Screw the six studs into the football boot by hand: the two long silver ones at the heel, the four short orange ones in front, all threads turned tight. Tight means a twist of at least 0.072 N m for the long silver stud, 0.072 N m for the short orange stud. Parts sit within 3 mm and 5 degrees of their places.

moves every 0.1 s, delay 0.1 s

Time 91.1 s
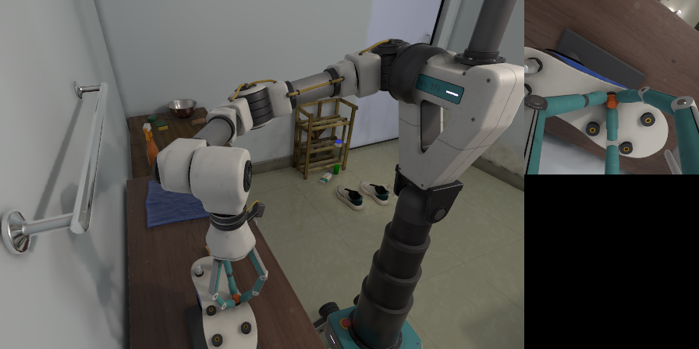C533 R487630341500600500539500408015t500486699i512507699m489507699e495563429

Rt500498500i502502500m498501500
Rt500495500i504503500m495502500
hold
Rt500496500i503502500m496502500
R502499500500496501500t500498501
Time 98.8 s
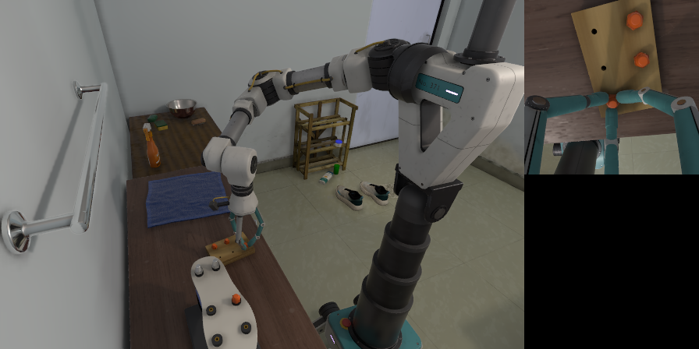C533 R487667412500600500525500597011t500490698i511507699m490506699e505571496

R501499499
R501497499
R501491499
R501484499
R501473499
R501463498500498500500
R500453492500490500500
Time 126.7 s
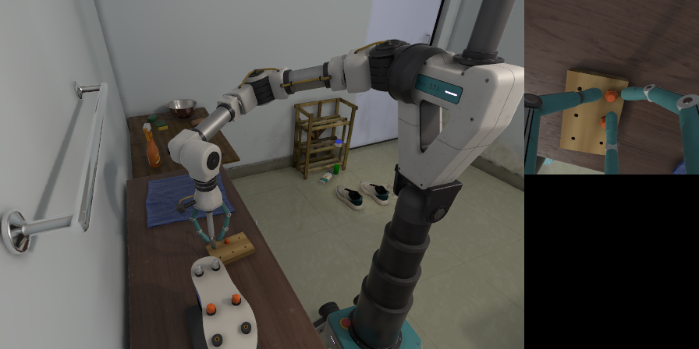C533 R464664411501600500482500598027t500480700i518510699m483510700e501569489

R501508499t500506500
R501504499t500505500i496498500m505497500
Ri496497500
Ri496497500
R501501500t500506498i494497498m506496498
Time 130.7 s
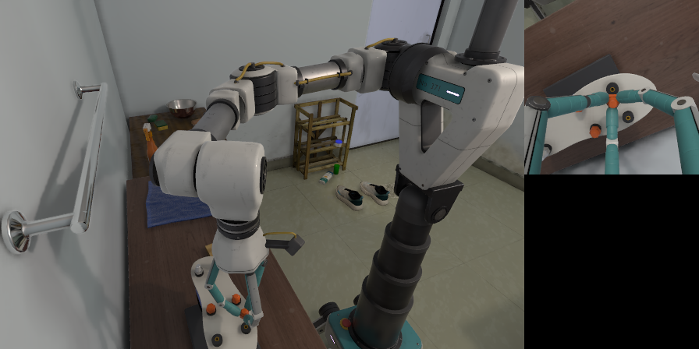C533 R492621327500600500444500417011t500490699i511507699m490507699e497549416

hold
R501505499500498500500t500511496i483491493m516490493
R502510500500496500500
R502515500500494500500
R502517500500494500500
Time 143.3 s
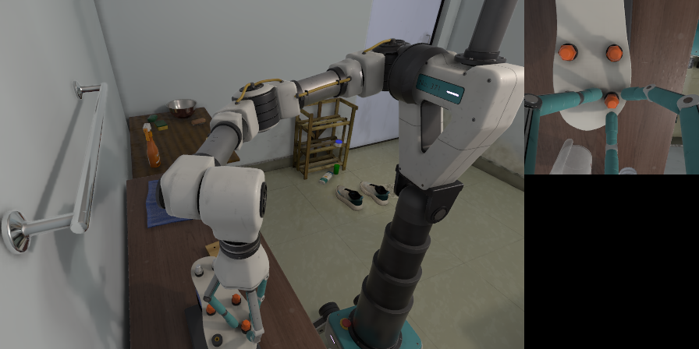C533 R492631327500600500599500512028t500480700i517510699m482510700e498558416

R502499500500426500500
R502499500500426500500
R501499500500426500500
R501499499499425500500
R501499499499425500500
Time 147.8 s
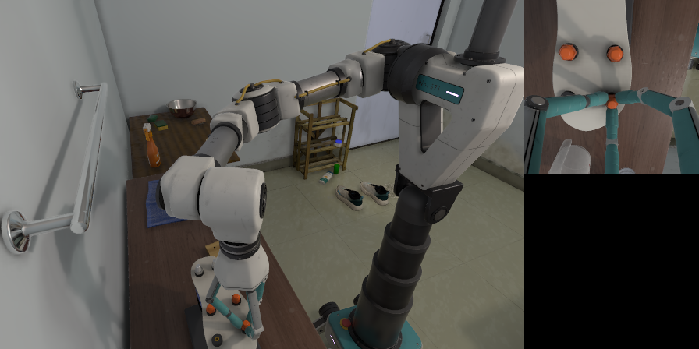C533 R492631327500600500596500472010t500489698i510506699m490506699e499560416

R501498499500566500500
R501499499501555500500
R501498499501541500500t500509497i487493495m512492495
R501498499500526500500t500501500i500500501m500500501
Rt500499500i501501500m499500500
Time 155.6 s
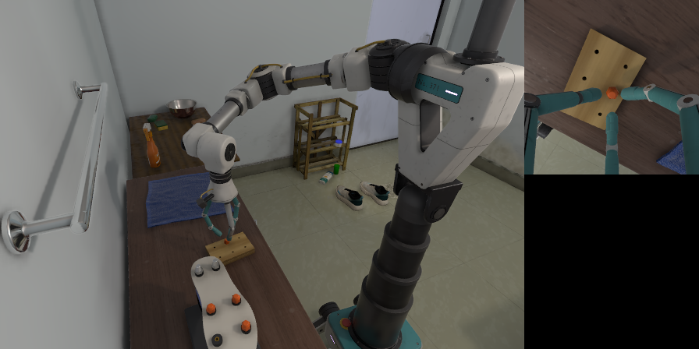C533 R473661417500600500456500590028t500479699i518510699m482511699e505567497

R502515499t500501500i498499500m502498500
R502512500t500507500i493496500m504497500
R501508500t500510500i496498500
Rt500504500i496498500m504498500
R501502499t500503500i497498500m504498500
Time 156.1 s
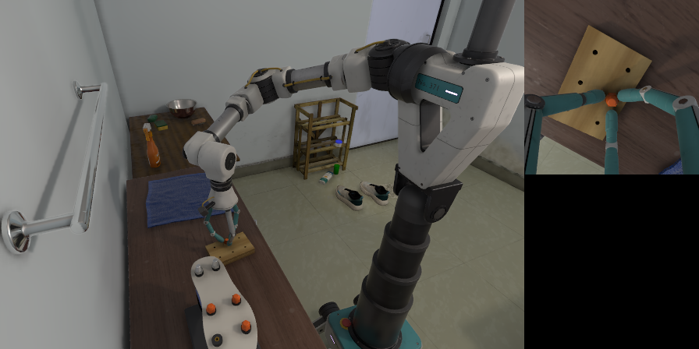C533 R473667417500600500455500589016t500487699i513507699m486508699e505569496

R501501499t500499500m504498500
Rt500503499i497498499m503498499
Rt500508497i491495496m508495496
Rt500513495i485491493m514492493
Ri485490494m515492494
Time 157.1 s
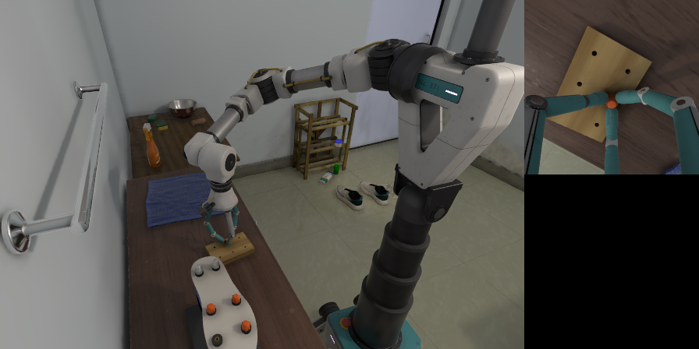C533 R473667417500600500455500589011t500489698i511506698m490506698e505569496

R501478499
R501467498
R502455494500496500500
R503446487500490500500
R503440476500482500500
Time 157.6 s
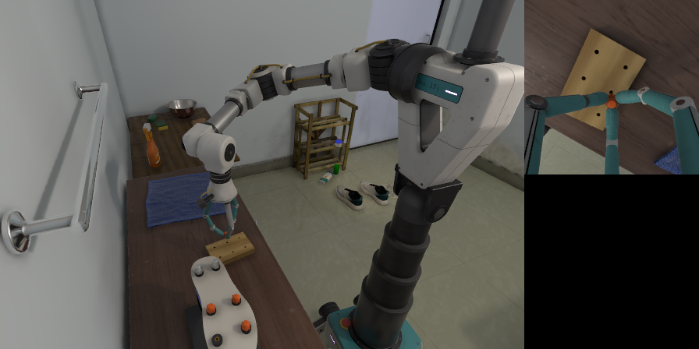C533 R473656416500600500453500588011t500489698i511506699m490506698e504564497

R504438463500475500500e483474476
R505441450501469500500
R506446440501463500500
R507453433501460500500
R507460428500458500500m513491495
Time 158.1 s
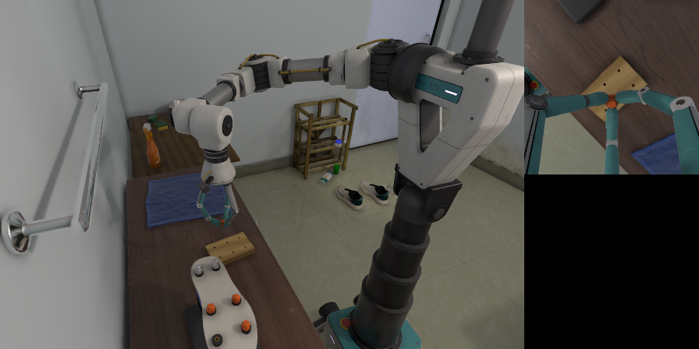C533 R474633399500600500423500563011t500489698i511506699m490506698e496555482

R507467425500457500500
R507472423500457500500
R508476421499457500500
R508481420499457500500
R508485419499457501500
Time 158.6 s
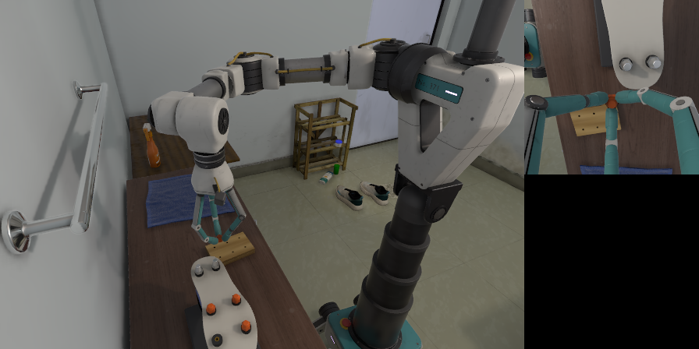C533 R476621368501600500400501509011t500489698i510506699m490506698e491550452

R508489418499456501500
R508493421500458501500
R508497425500461501500
R507501433499466501500
R506505443499471501500
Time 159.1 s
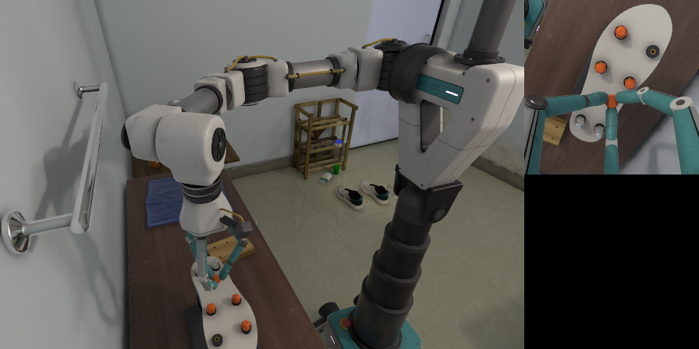C533 R478618337500600501412501453011t500489698i510506699m490506698e496547421

R505508457499476500500
R504510471499481500500i485490493
R503509483499487501500
hold
hold
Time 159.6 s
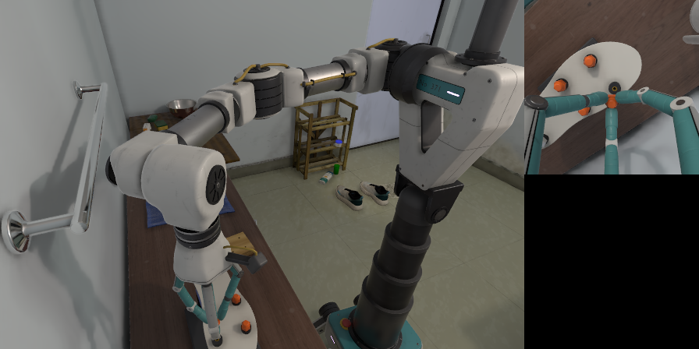C533 R479621322500600500429500429011t500489698i510506698m489506698e501548409

hold
hold
hold
R501504500500498500500
R502510500500496500500
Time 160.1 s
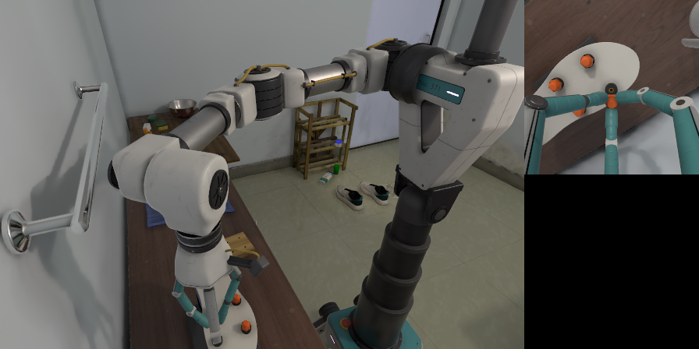C533 R479622321500600500431499428011t500489698i510506698m489506698e501549409

R502515500500494500500
R502516499500494500500
R501515499
R501512499
R501510499
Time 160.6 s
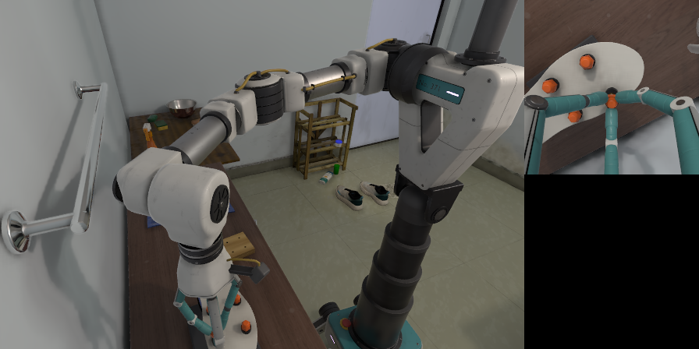C533 R479628321500600500436500424011t500489698i510506698m489506698e501552409

R502508499
R502506500
R502504500501502500500
R501502500501512500500
R501501499501525500500
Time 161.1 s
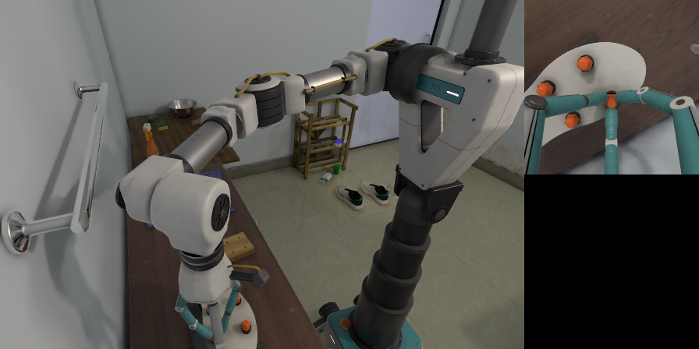C533 R479630321500600500433500426011t500488698i510505698m490506698e501553408

R501501500500543500500
R501501500500558500500
R501501500500569500500
R501501500500573500500
R501501500500575500500
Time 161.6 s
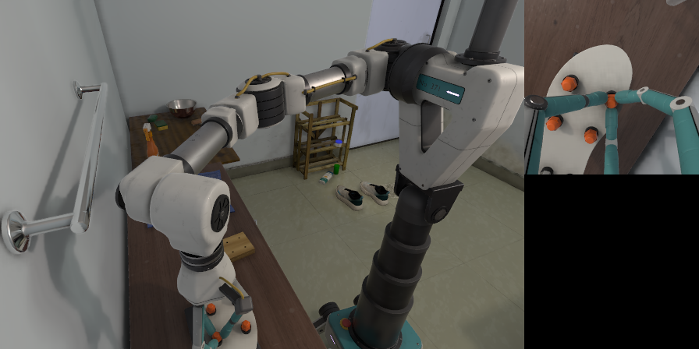C533 R479630321500600500400500492011t500488698i510505698m490506698e501553408

R501501500500575500500
R501501500500576500500
R501501500501576500500
R501501500501576500500
R501501500500576500500
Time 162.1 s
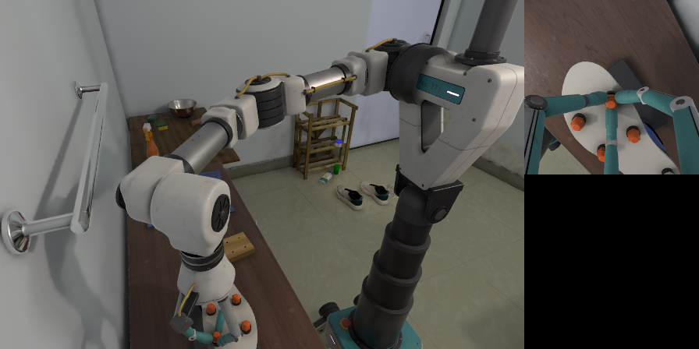C533 R479630321500600500443500582011t500488698i510505698m490506698e501554408

R501501500500576500500
R501501500500576500500
R501501500500575500500
R501501499501575500500
R501501500500576500500
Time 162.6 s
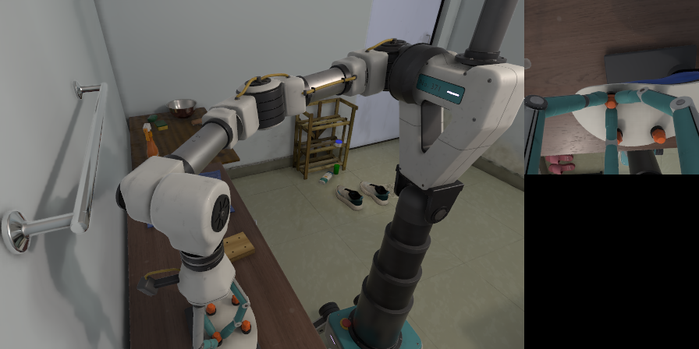C533 R479630322500600500542500591011t500488698i510505698m490506698e501554408

R501501499500576500500e502508498
R501501500500576500500
R501501500500576500500
R501501500501576500500
R501501500501576500500
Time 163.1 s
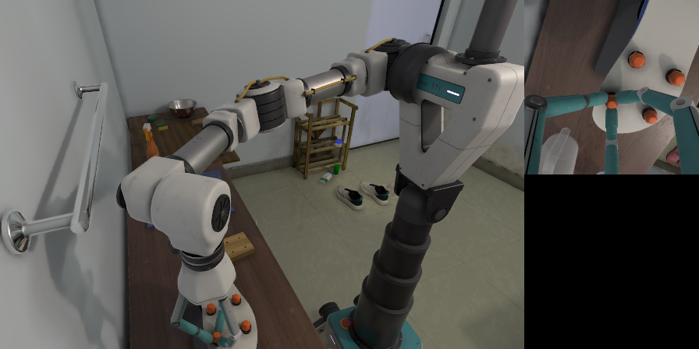C533 R479630322500600500600500509011t500488698i510505698m490506698e502556409

R501501499501575500500
R501501500500575500500
R501501500500575500500
R500501500500574500500
R500501500500565500500
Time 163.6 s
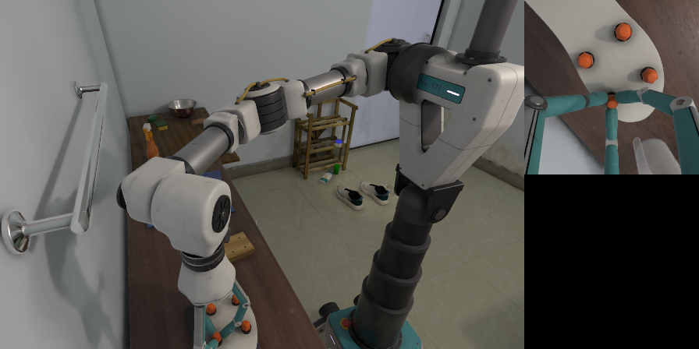C533 R479630321500600500559500419011t500488698i510506698m490506698e502557408

R501501500500552500500
R501501500500533500500
hold
hold
hold
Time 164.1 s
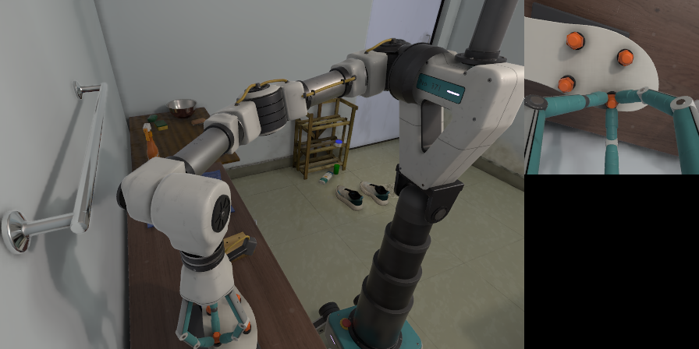C533 R479630321500600500516500401011t500488698i510505698m490506698e502558408

hold
hold
R501500500500499500500t500506498i493495497m507495497
R501499500500498500500t500501500i500500501m500500501
R501499499500496500500t500499500i501500500m499500500
R501500499501493500500t500498500i501501500m499501500
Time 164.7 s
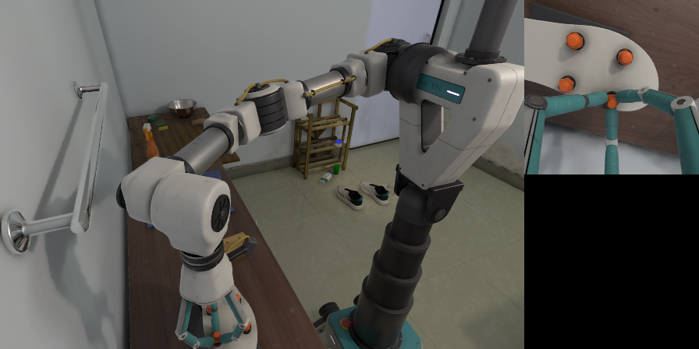C533 R479630321500600499518499402014t500487698i512506699m489507699e502558408

R501500499501486500500t500498499i501501499m498501499
R501500500500475500500t500497500i502501500m498501500
R501499500500459500500t500497500i503501500m497502500
R501499500500445500500i503501500m497502500
R502498499500435500500t500497501i503502501m497502501
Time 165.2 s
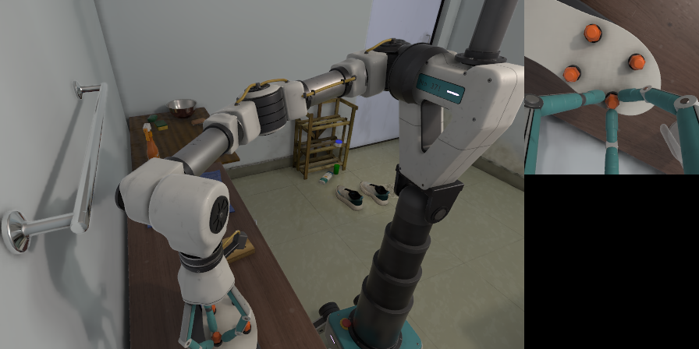C533 R479631322500600500555500416021t500483698i515508698m485509698e502557408

R502499499500431500500m497501501
R502499499499429500500t500498501i502502501
R501499500499428500500
R501499500499428500500t500499500
R501499500500428501500
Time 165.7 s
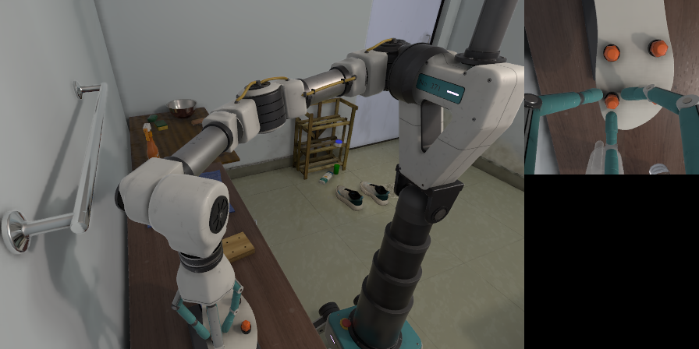C533 R479631321501600500600499499027t500481699i517510699m483510699e502556408

R502499499500429501500t500499500
R502499499500429501500
R502499499500428500500
R502499500500428500500
R501499500500428500500
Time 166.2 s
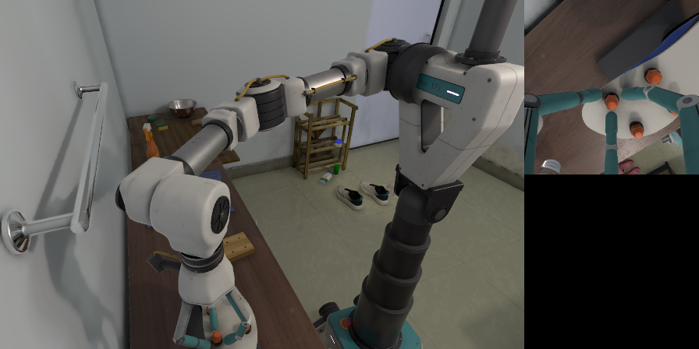C533 R479631321500600500555500583027t500480699i517510699m483510699e502555408

R501499500499429500500
R501499500499429500500
R501499499500429500500
R502499499500428500500
R502499499500428500500
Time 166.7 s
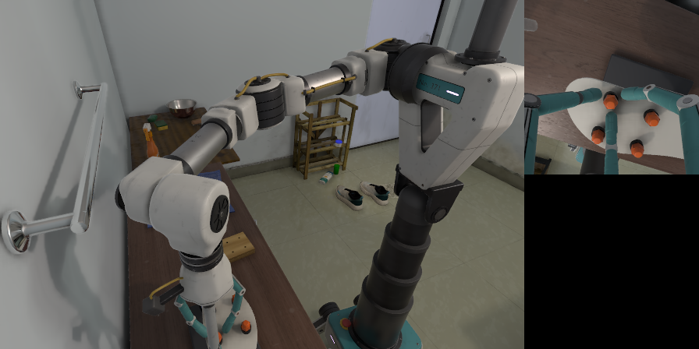C533 R479631321500600500460500592027t500480699i517510699m483510699e501554408

R502499500500428500500
R501499500500428500500
R501499500500428500500
R501499499499429500500
R502499499499429500500
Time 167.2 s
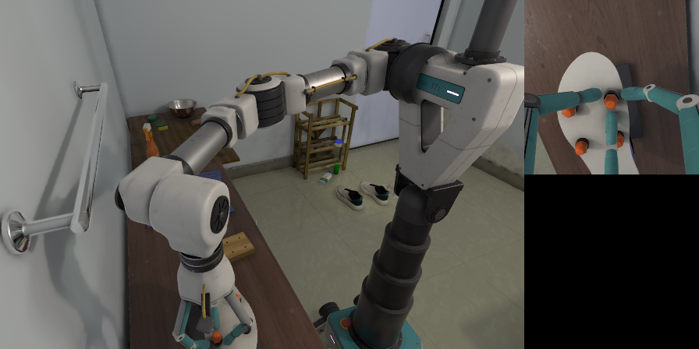C533 R479630321500600500401500516027t500480699i517510699m483510699e501553408

R501499500500430500500t500502500i498499500m502499500
R502499500500439500500t500507500i496498500m504498500
R502499499500452500500t500509500m504498500
R502499499500470500500t500504500i496497500m504498500
R501499499500487500500t500503500i496497500m504498500
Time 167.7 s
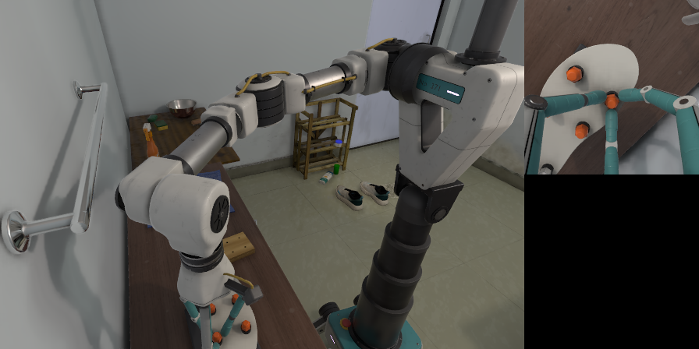C533 R480630321500600500419500442016t500487699i513508699m487507699e501552408

R501499500500506500500t500501500i499499500m501499500
R501499500500522500500t500507498i493496497m508496497
R501499500500541500500t500515494i483491492m517490492
R501499499500556500500t500521491i475487488m524486488e501505499
R501499499500566501500t500519492
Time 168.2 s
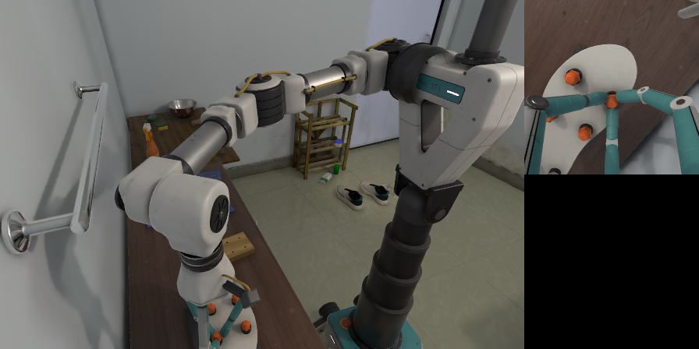C533 R480631322501600500404501471010t500489698i511506698m490506698e501553408

R501499499501570501500
R501498500501572500500i477487489m522486489
R501498500500572500500
R500498500500573500500
R501499500500573500500
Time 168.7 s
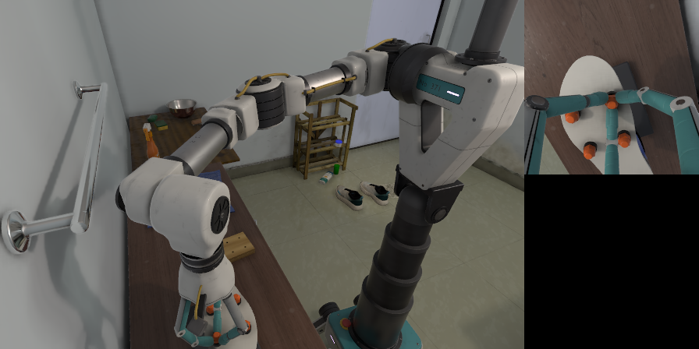C533 R480631321500600500423500564010t500489698i510505698m490506698e501554408

R501499500500573500500
R501498500501573500500
R501498500501572500500
R501498500501572500500
R501498500500572500500
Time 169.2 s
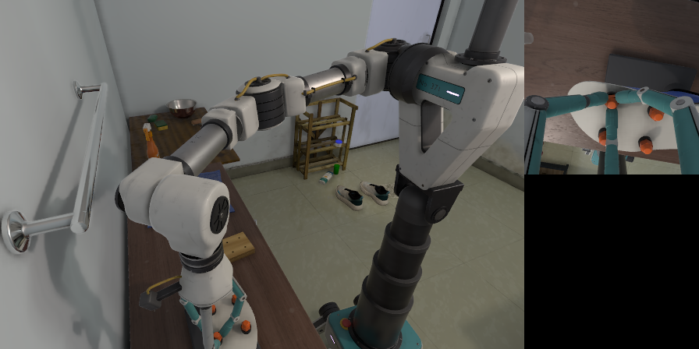C533 R479631321500600500514500599010t500489698i510506698m490506698e501554408

R501498500500573500500
R501498500500573500500
R501498500501573500500e502505498
R502498500501573500500
R502498500501573500500
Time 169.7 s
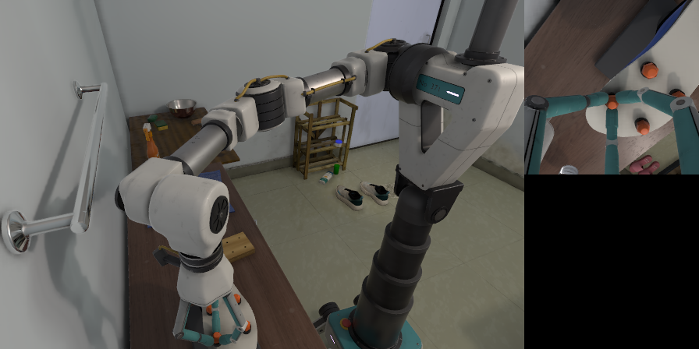C533 R479631321500600500591500541010t500489698i510506698m490506698e501555408

R502498500500573500500
R502498500500572500500
R502498500500572500500
R502498500501573500500
R502498499501573500500
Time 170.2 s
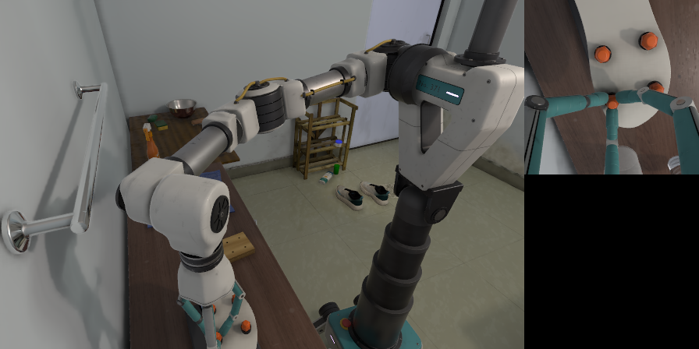C533 R479631322500600500583500444010t500489698i510506698m490506698e501557409

R502498499501571500500
R501498499500561500500
R501498499500549500500t500514495i482491492m516488492
R501498499500533500500t500505499i494497498m506496498
R501498499500519500500t500499500i501500500m499500500
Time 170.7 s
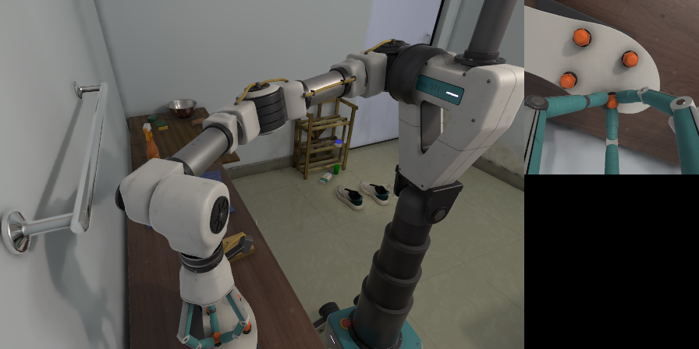C533 R479631322500600500518500402011t500489698i511506698m490506698e502557408

R501498499500509500500t500499500i501501500m499501500
Rt500499500i501501500m498501500
R502499500t500499500i501501500m498501500
Rt500496500i503503500m496502500
Rt500494500i504503500m496502500
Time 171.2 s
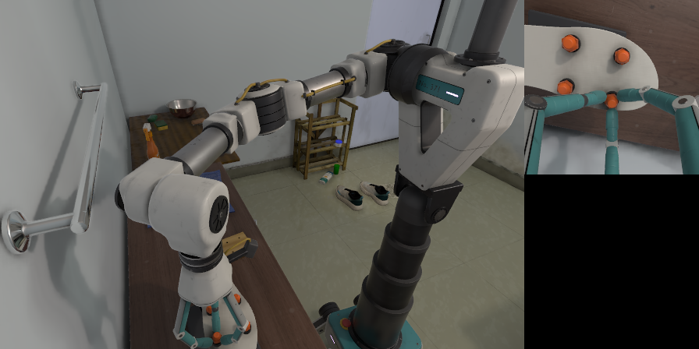C533 R479631321500600500510500400018t500485699i514507699m487508699e502557408

Rm496502500
Rm497501501
R501499499500498501500
R501499499500489501500
R501499500500476500500
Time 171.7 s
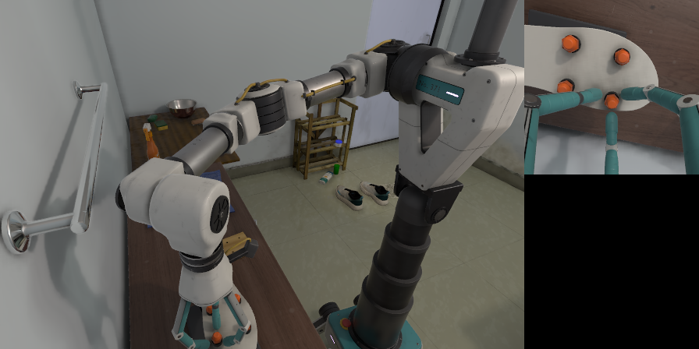C533 R479631321500600500513500401027t500480699i517510699m482510700e502557408

R501499500500457500500
R501499500500442500500
R501499499500432500500t500499501
R502499499500428500500
R502499499500426500500
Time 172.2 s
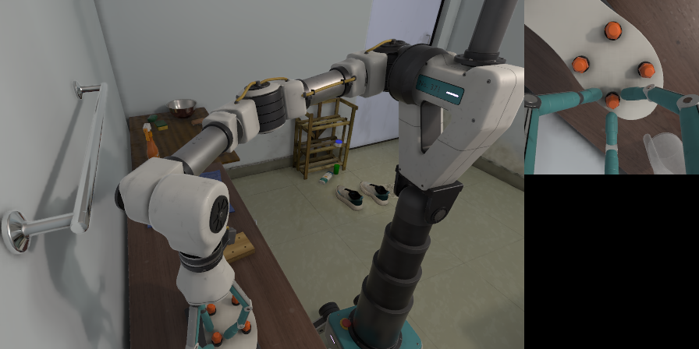C533 R479631321500600500578500437028t500479700i517510699m482510700e502556408

R502499500500426500500
R501499500499426500500
R502499500499426500500
R501499500499426501500
R502499500500426501500
